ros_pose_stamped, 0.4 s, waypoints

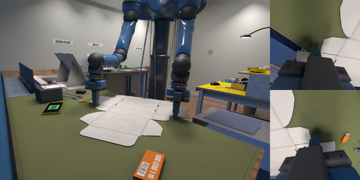R 625 -163 17, 5 1 -100, 7 -100 -1, 0. L 597 246 16, 6 0 -100, 8 -100 0, 0. Base. Camera 1228 292 272, -91 -35 -23, -37 93 4
right_pose: {position: {x: 0.6246, y: -0.1635, z: 0.0167}, orientation: {x: -0.999, y: -0.034, z: -0.027, w: 0.004}}
right_gripper: {position: 0.0000}
left_pose: {position: {x: 0.5971, y: 0.2462, z: 0.0159}, orientation: {x: 0.999, y: 0.038, z: 0.029, w: 0.001}}
left_gripper: {position: 0.0000}
base: {forward: 0.0000, left: 0.0000, turn_left: 0.000}

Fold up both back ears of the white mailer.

right_pose: {position: {x: 0.6277, y: -0.1953, z: 0.0173}, orientation: {x: -1.000, y: -0.009, z: -0.025, w: 0.000}}
right_gripper: {position: 0.0004}
left_pose: {position: {x: 0.6207, y: 0.2154, z: 0.0160}, orientation: {x: 1.000, y: 0.014, z: 0.028, w: 0.001}}
base: {forward: -0.0130, left: -0.0002, turn_left: 0.050}
